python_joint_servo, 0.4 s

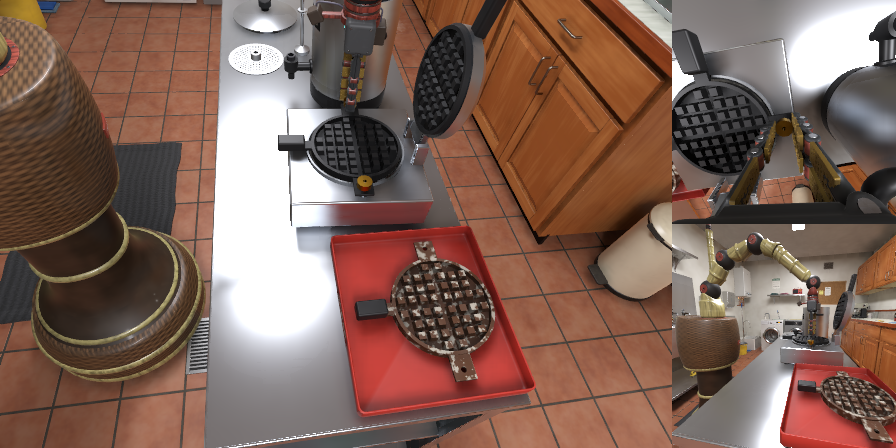R joints 17 37 25 68 0 50 7, 702 -204 927, 0 0 -100, 41 91 0, 26. Torso joints 261. Camera 361 -826 1445, 29 51 -81, 92 -39 8
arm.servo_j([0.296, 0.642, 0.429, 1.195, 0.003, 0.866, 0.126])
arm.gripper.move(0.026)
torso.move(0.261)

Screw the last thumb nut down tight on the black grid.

arm.servo_j([0.296, 0.646, 0.419, 1.204, 0.007, 0.859, 0.817])
arm.gripper.move(0.041)
